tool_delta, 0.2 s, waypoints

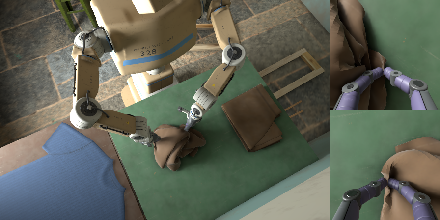R -53 1134 222, 13 99 6, 96 -14 23, 0, tips 0 -4 145, 0 12 146. L 131 1133 309, -15 98 -8, 39 13 91, 0, tips 0 6 147, 0 -11 148. Base. Camera 1159, 1 94 33, 100 -1 0

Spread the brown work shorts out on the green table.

R501499484t500523485i500463477 L501503484500501500500t500475485i500537477 B500500500
